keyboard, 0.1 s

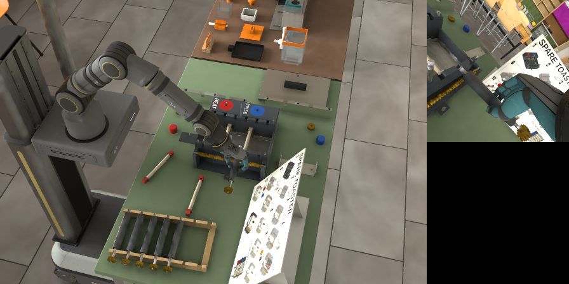R 31 1313 993, -10 100 -1, 97 9 -23, 17, tips 13 24 104, 17 53 105, 3 54 105. Base. Camera 1458, -2 77 64, 100 3 0

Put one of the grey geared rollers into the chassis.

> d16 w23 e1 x15
